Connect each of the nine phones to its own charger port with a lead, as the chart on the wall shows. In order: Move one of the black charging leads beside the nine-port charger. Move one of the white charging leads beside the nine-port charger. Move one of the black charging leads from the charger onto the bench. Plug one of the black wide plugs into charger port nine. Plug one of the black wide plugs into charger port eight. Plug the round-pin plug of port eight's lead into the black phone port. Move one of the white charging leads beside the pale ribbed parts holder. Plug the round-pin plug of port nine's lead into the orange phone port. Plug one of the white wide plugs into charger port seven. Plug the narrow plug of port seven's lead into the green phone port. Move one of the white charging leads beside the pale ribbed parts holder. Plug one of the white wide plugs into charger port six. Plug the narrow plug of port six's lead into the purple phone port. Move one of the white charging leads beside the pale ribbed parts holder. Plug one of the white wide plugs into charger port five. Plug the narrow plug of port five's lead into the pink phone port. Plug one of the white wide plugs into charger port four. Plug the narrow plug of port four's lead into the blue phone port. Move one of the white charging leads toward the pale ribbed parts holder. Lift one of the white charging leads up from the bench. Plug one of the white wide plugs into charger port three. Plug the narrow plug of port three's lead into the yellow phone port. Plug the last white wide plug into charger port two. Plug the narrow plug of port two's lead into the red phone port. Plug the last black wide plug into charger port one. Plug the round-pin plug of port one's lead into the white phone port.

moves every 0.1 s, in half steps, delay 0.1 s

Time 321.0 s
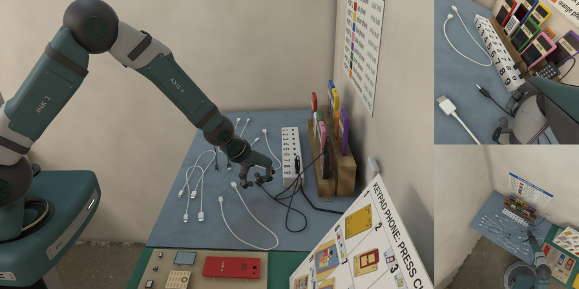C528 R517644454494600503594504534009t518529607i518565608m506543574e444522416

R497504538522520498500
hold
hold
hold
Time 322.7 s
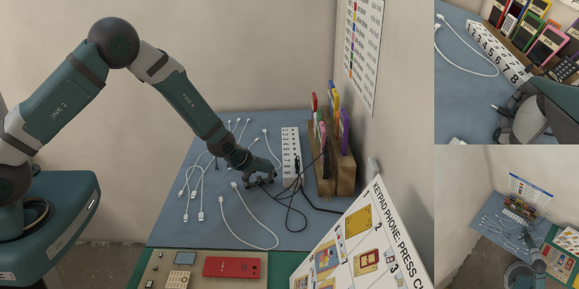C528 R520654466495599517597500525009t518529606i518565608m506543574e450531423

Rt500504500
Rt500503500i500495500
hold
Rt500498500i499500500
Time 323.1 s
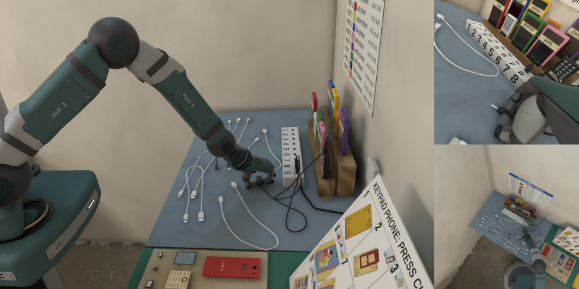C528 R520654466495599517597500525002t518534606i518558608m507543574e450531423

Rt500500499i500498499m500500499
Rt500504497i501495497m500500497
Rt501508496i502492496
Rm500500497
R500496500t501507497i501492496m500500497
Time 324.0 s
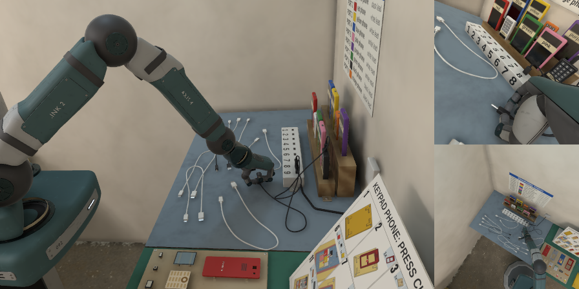C528 R520652466495599517597500525000t518535606i519556608m507544568e449530423

R500460500t500503499m500500497
R500464500i501497498m500501498
R498480499t500502499
hold
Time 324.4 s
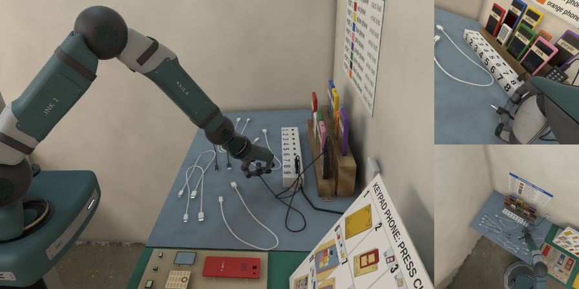C528 R520645466495599517597500525000t518535606i519556608m507544564e446526421

hold
hold
R510482502498496495500t500504498i500496498m500500501
R520464504496490490500t501507497i501494497
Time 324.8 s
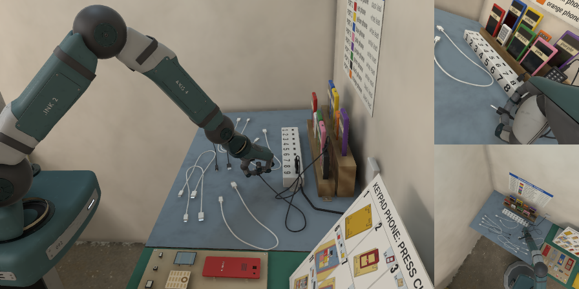C528 R520645466495599517597500525001t518535606i519556608m507545564e446525421

R533458509492482484500t501508496i501492496m500500499
R540462512489478478500t501509496
R544466514486476475500i502491495
R544464514486476475500t501510495
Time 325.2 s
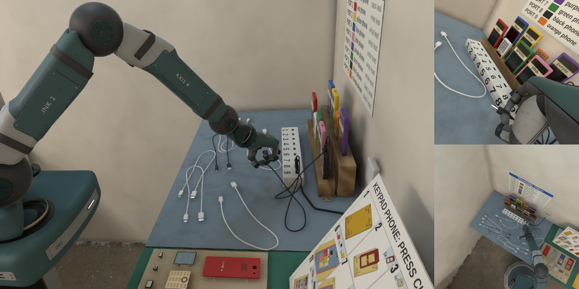C528 R527637468506599510592490538000t518535606i519556608m507545564e445524420

R542464513485476474500i502490494
R544464514485476474500t501511494i501489493
R541466515485478474500t501513493i502487492
R541466515485478472500t501511494i501489493m500501499
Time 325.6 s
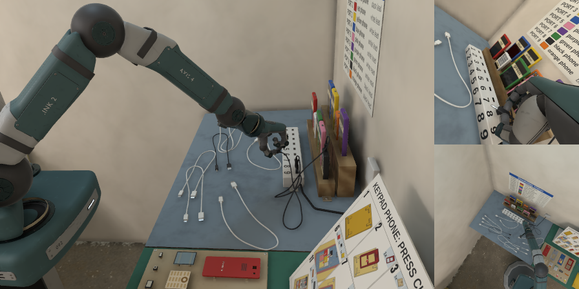C528 R537629471523597502581480555000t518535606i522555608m507545563e445525420

R539464516484478472500t501513493i499488492
R539464516483480473500t502512494i502489493
R537466515483480473500t502510495i502491494
R537466515484482472500t502511494i501489492
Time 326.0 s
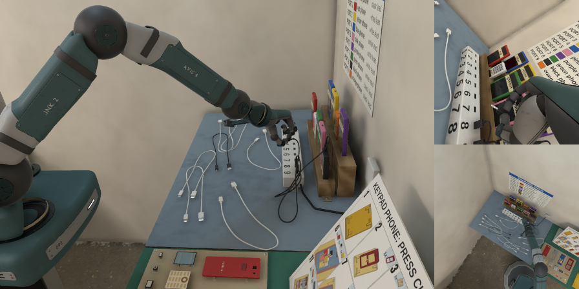C528 R546622474541591496567473569000t517535606i520556608m507546563e446526421

R537466515482482471500t502513493i501487491
R537466515481482473500t502511494i501489493
R536466517481484473500t502514493i502487492
R534468516482484471500t502515492i501486490
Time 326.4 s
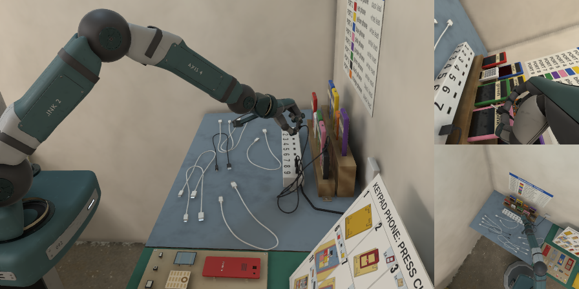C528 R554614477559580491551472581000t518535606i523555608m507546563e447527422

R534468516480484470500t502517490i498485489
R533468516480486470500t503518489i501483487
R533468516480486470500t503515491i503486490
R533470516480488470500
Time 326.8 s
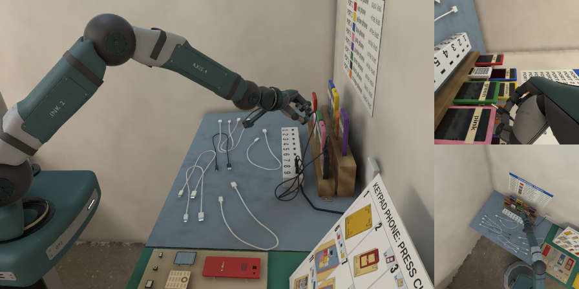C528 R561608480573567488538474589000t517535606i519556608m507546563e449530423

R533470516480488470500t503517490i503484489
R533470516480490470500t502516491i503486490
R531472515480490470500t503517490i504484489
R531472515478492469500t503519488i504483487
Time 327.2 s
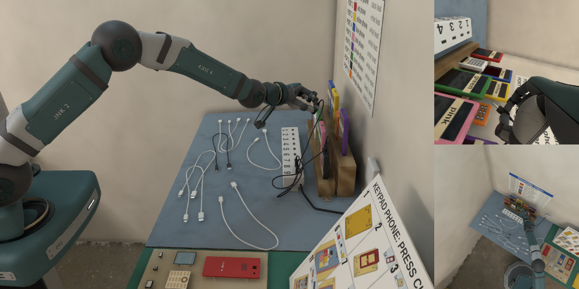C528 R569600483588545486524482595000t518535607i519556608m507546563e451533425

R533474516478492469500
R535476514480494470500t502519488
R539490510483496478500
R544500503487500484500
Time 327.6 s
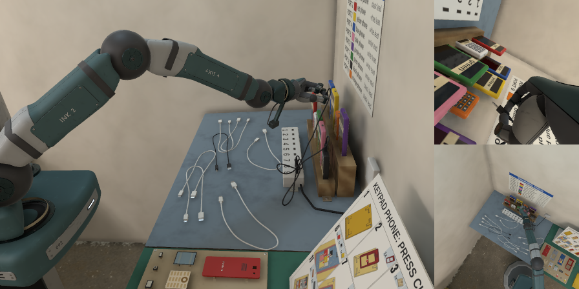C528 R577594486596524486517492598000t519535607i519555608m507545562e453539427

R539512499
R529522497500502496500
R518526499
R509524499
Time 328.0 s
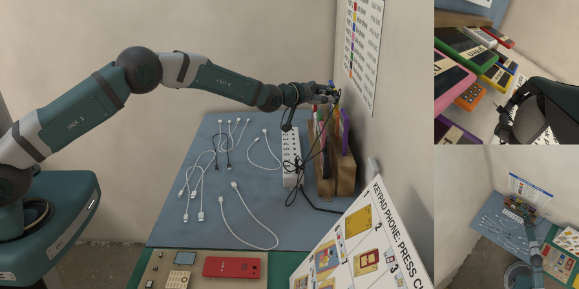C528 R584597486597518484517495598000t519535607i519555608m507545562e458547428

R502514501
R500506500
hold
R500500500
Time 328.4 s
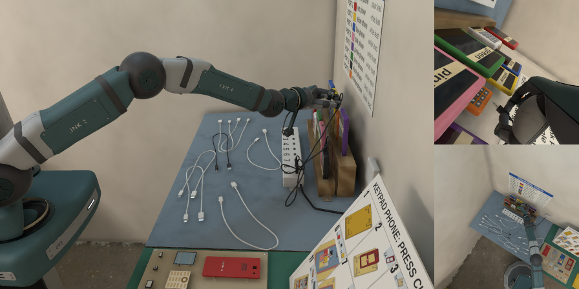C528 R585600486597518484517495598000t519535607i519555608m507545562e459550428

Rt501517490i504484489
Rt500513493i502488492m500500499
R500500500497500501500t500511494i502490493
R500500500487498501500
R498498499477496503500t501508496i500491495
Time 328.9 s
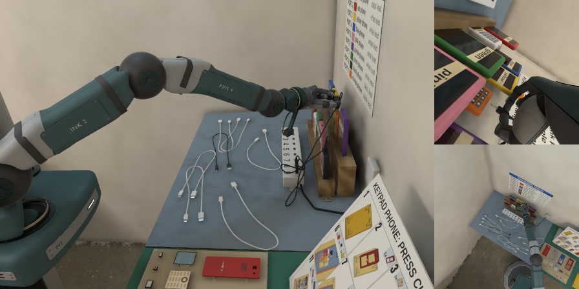C528 R585600486597518484517496598000t518535606i521555608m507546562e459550428

R499498497472496506500m500500501
R499496497472496506500t500509495
R501498498481496503500
hold
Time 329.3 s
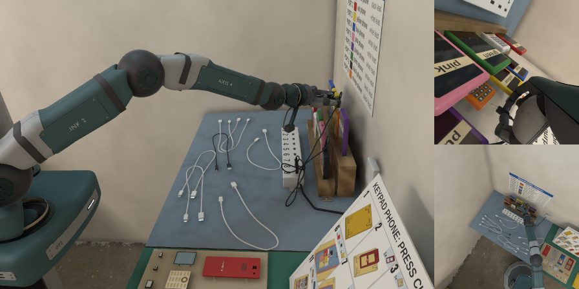C528 R585600486597518483514514598000t518535606i520555608m507545562e459549428

hold
hold
hold
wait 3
R498500499509502499500
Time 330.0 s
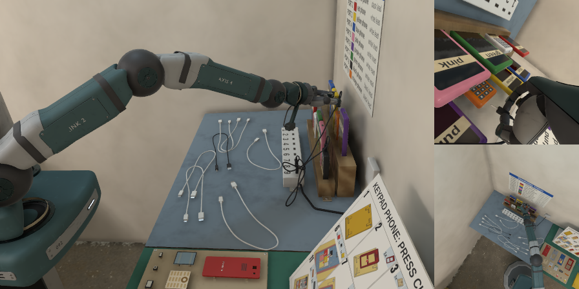C528 R585600486597518483514517598000t518536606i520555608m507546563e459549428

R498500499516504498500
R498500499521504496500
R501502498519504495500
R501500498512502496500
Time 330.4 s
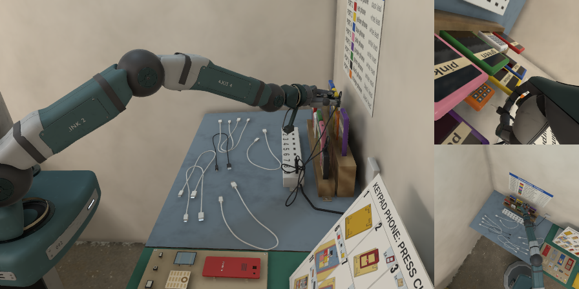C528 R585600486597518483516506599000t517536606i520555608m507546563e459549428

hold
hold
hold
R501502503504500500500
R501504503507500499500
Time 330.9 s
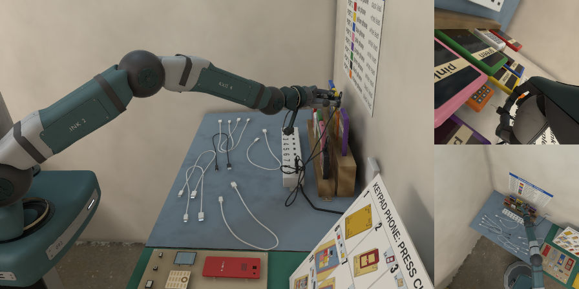C528 R585600485597518483516502599000t517536606i520555608m507546563e459549428

R502508501507500499500
R502508501
R500510500
R500508500501500498500
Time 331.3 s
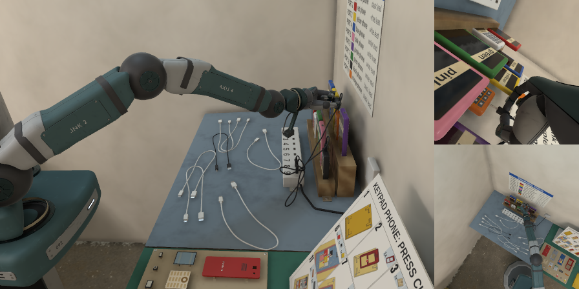C528 R585601486597518484517498599000t517535606i520555608m507546563e460551428

hold
Rt502511494i501489493
R500504500t503513493i501487492
Rt503515492i502486491
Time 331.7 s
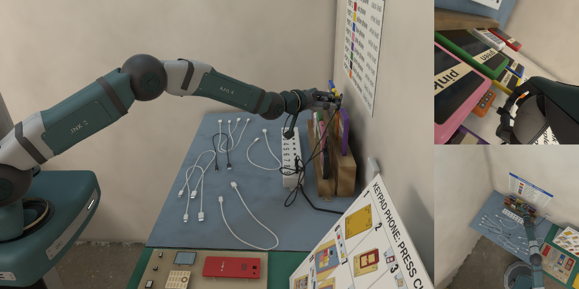C528 R585602486597517484517497599000t516535606i519555608m507546563e460552429

Rt503514493i503487492
Rt503516491i503485490
R501498498t503518490i503483488
R501494498t504520488i504482486
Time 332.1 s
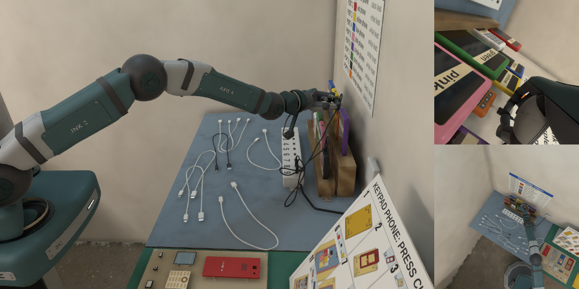C528 R585602486597517484517497599000t516535606i519556609m507546563e460552429

R503494499t503518490i503483488
R504496502t502514492i502486491m500500499
R504502502t502510495i501490494
R502508501
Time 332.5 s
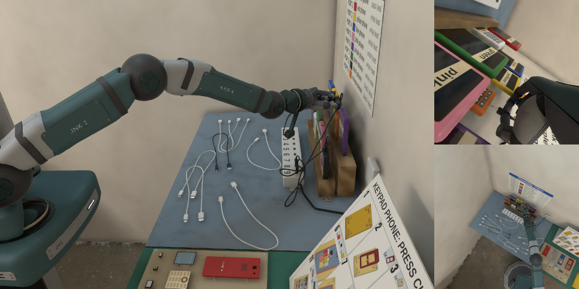C528 R586601486597517484517497599000t517535606i519556609m507546562e460552428

hold
Rm500500501
hold
hold
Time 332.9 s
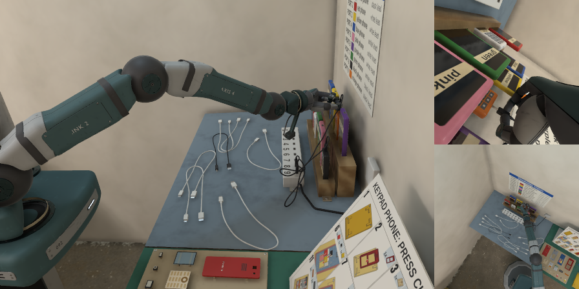C528 R586602486597517484517497599000t517535607i518556609m507545562e460552429

R500508496
R500516494
R500520494
R502524494499500502500t502512494i502488493
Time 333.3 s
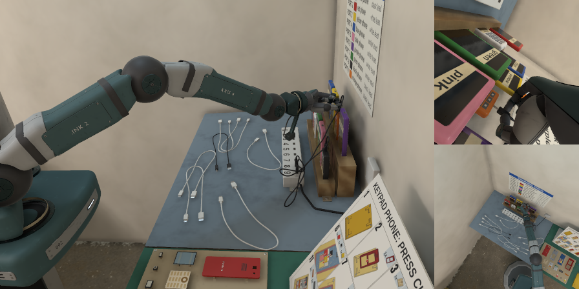C528 R586603485597517484517497598000t517535607i518556609m507545563e460553429

R502526496t503514492i503487491
R501524498t503515492i502485490
Rt504516491i500483488
Rt505518490i503482487
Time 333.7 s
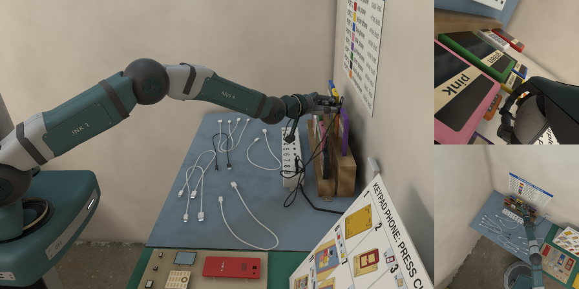C528 R586605485597517483517497598000t515536606i520556609m507546563e461554429

Rt506518489
Ri504482487
Rt504514492i503486491
R501510498t501505498i501495498
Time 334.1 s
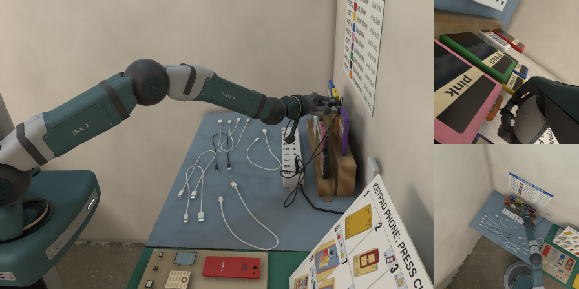C528 R586605485597517483517497598000t515537606i519555608m507546563e461554429

R500506500t500499500i500501500
R500504500t500497500i500503500
Rt500495500i500504500
Rt502492501i499508499m500499505
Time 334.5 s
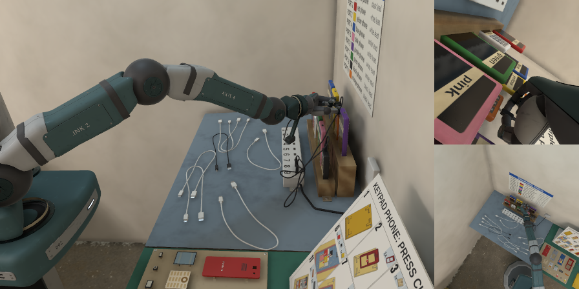C528 R586606485597517483517497598001t514535606i518557609m507546563e461554429

Rt502494501i499506499m500498507
Rt502499500m500498507
R498498499t502501500i499500500m500500506
R498488499i500499500m500500505
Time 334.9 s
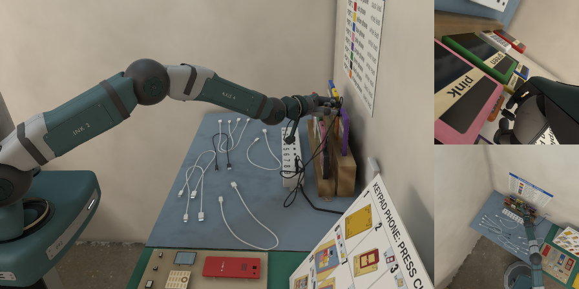C528 R586606485597517483517498598010t516529606i518564607m507543569e461554429

R498476499
R498470499
R498472499
R498480499
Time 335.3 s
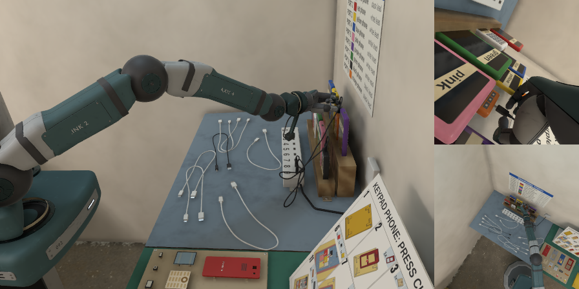C528 R585602485597517483517498598008t517530606i518564608m507543574e460552428

hold
hold
hold
R502500501t500504500i500495500
R504502502
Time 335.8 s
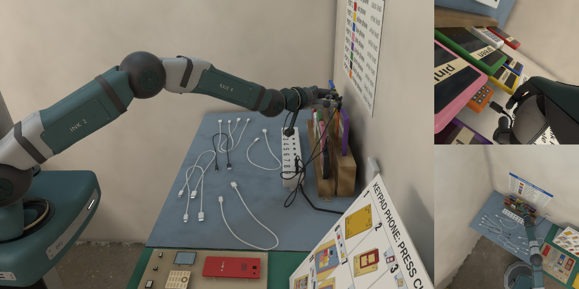C528 R585600485597517483517498598008t517530606i518564608m507543574e459550428

R504502502t500504500
Rt500503500i501495500
Ri501495500
Rt500498500i501495500
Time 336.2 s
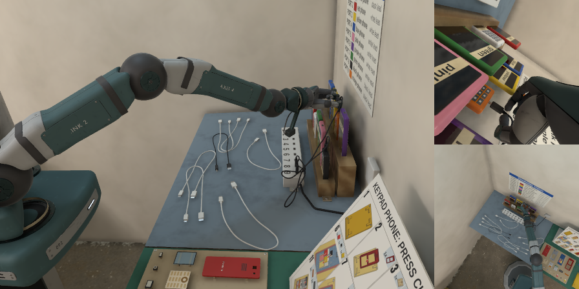C528 R586600485597517483517498598002t518534607i518558608m507543574e460551428

R498502499t500496500i500495500
R496502498i500495500
R494502498i500495499
R496504498t500503499i500498499
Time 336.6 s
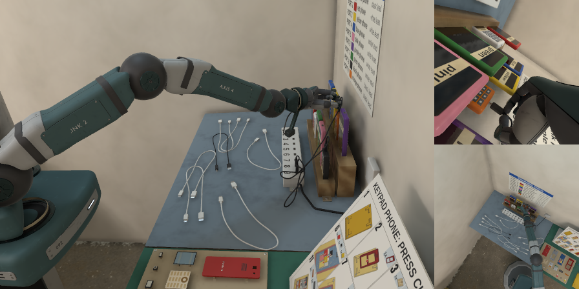C528 R586600485597517483517498598001t518532606i519552608m507543574e460551428

R496510498t501510496i502493495m500500498
R499516497t502517492i503488490m500500497
R500522496t502519489i503483486m500500497
R502530496t502517491i501484488m500500497
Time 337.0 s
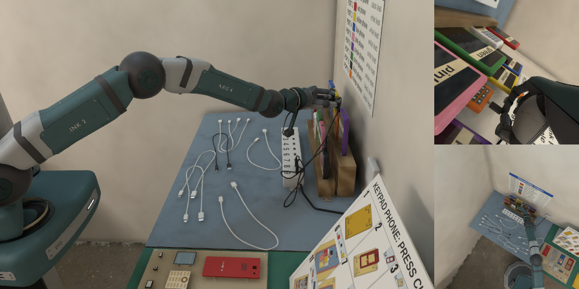C528 R585600485597516484517497598000t518537605i522551608m507544572e459550428

R502534496i503483488m500500497
R500538496t504517490m500500497
Ri504482487m500500497
Rm500500497
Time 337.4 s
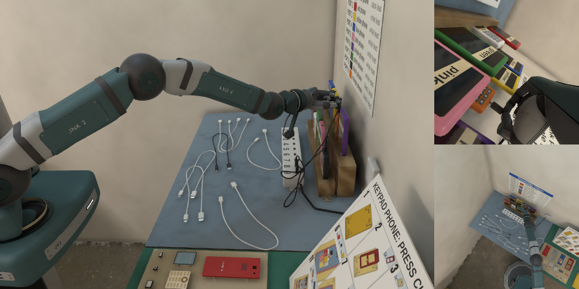C528 R585600485597516483517496598000t517538605i519551608m507544569e460551428

hold
Rt503517489i504481486m500500497
hold
hold
R500522500m500501499
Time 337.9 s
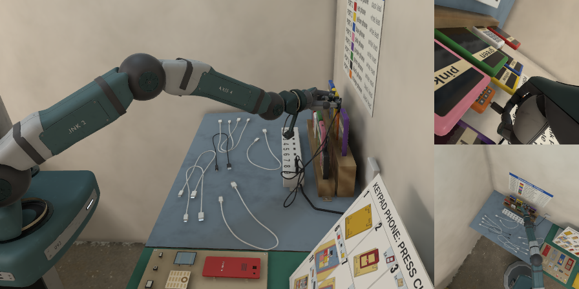C528 R585600485597516483517496598000t516539606i519552608m507544564e460551428

R500508500t503511493i503488491m500500502
R500504500t502501499i500501497m499500507
Rt501493501i499511499m499499506
Rt501491502i499512500
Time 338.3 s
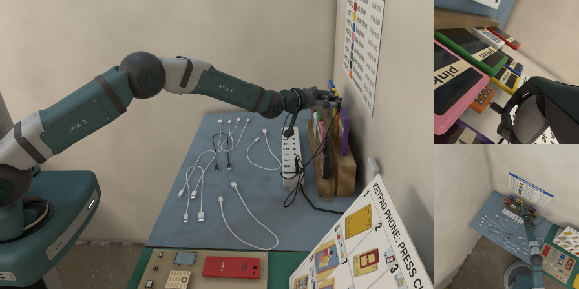C528 R585600485597517483517497598000t517539606i519552608m507544566e459550428

Rt500489503i498512501m500500502
R500496500t500494501i499506501m500500502
R500490500t500499499i500501500m500500504
Ri500498500
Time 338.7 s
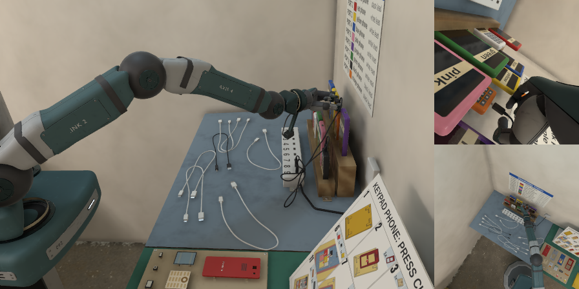C528 R585601485597517483517498598010t518529608i517566608m506543571e459550428

hold
R500498500
hold
hold
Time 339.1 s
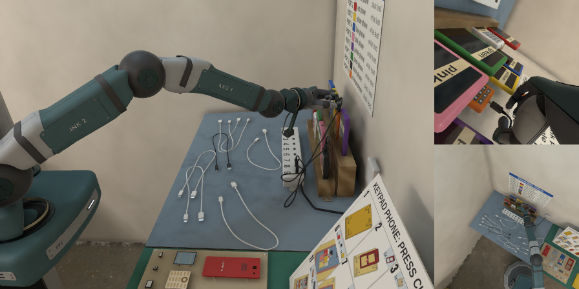C528 R585600485597517483517498598009t518530606i518564608m506543574e459549428

hold
R502502501
R506502500
hold
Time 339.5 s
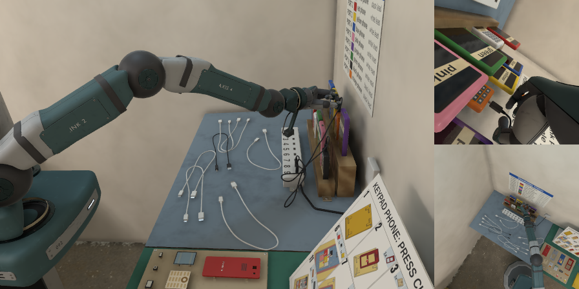C528 R585600485597517483517498598009t518530606i518564608m506543574e459550428

hold
hold
Rt500504500i501495500
hold
Ri501495500
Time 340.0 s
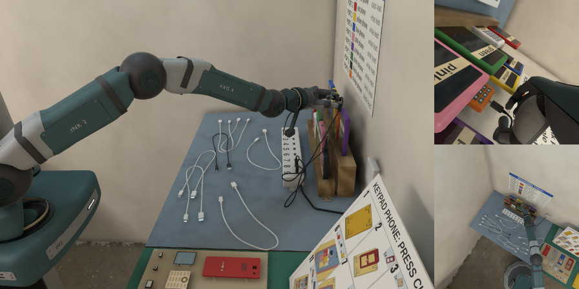C528 R586600485597517483517498598006t518532606i518562608m506543574e460550428

Rt500502500i500495500
Rt500502500i500495500
Rt500502500i500495500
Rt500503500i501494499
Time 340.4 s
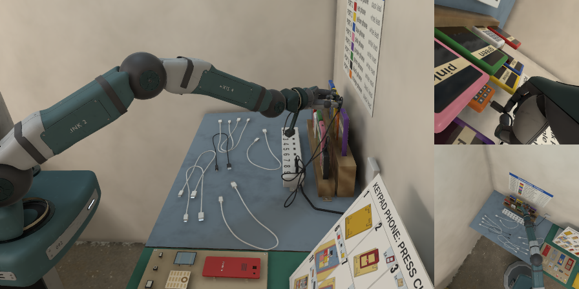C528 R586600485597517483517498598000t518535606i518556608m506543574e460550428

Rt500503500i501495499
Rt500503500i500499500
Rt500502498i500496498
Rt501510494i502489493m500500498
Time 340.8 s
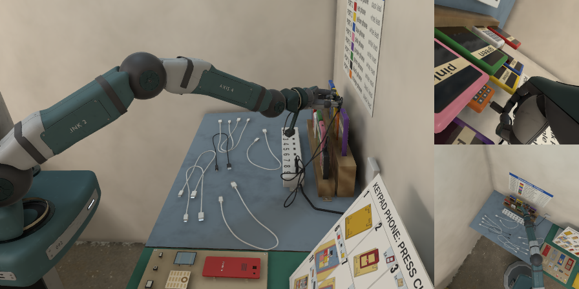C528 R586600485597517483517498598000t518537607i519554609m506543574e460550428

Rt502516489i504483487m500500497
Rt502518489i504482487m500500497
Rm500500497
Rm500500497
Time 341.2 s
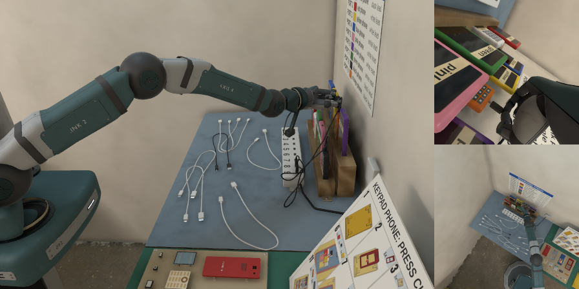C528 R586600485597517483517498598000t518538605i519551607m506543571e460550428

Rm500500497
R500502500t503518489i504483487m500500497
R498502499
R497504501m500500497
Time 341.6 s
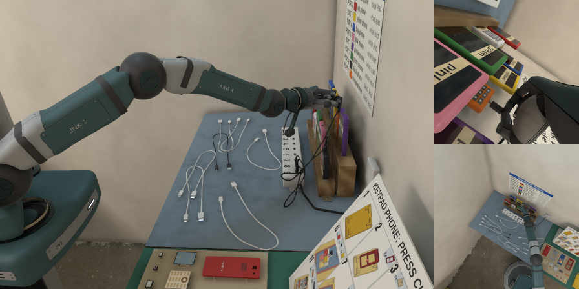C528 R586600485597517483517498598000t518539606i519551607m506543567e460550428

R496506500
R496508500
R496512498m500501498
R499518497
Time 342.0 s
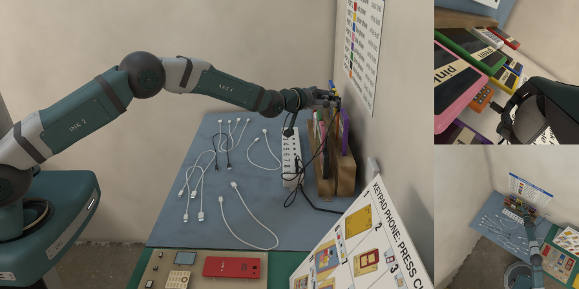C528 R585600485597517483517497598000t517539606i519551608m506543565e459550428

R502526496
R502532496
R502538496
R500542496
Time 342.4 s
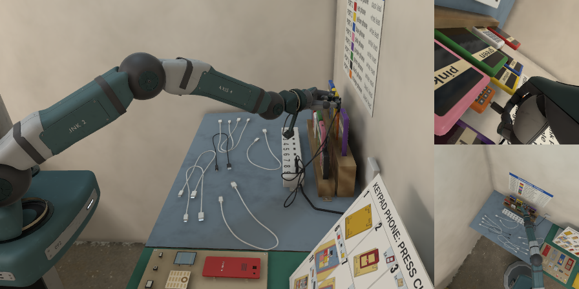C528 R585600485597516483517496598000t517539606i519551608m506544563e460551428

R502544496
R502544496
hold
hold
R500524500t503515490i504484488m500501500
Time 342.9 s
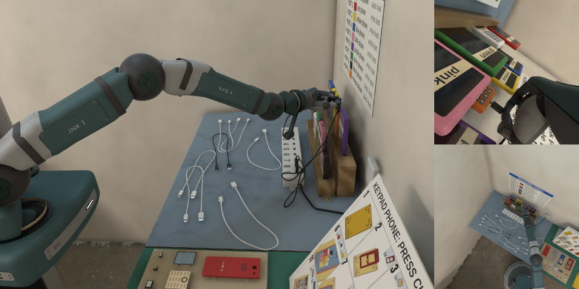C528 R585600484597516483517496598000t517540606i519552608m506544563e460551428

R500508500t502506495i501494494m500499503
R500504500t501495500i499507499m500499506
Rt501491502i499511500m500499510
Rt501489503i499512501
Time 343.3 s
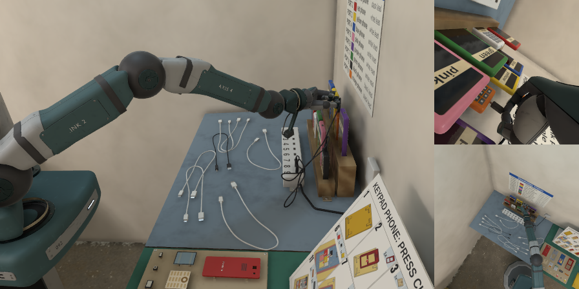C528 R585600485597517483517497598000t517539605i519554607m506543566e459550428

Rt500492502i499509501
R500496500t500497500i499504500m500500502
R500490500t500500499i500499500m500500501
R500490500
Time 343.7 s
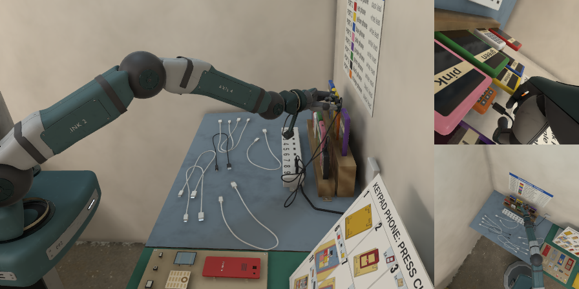C528 R585601484597517483517498598010t518529607i518566608m506543574e459550428

hold
hold
hold
R502500501t500505500i501495500
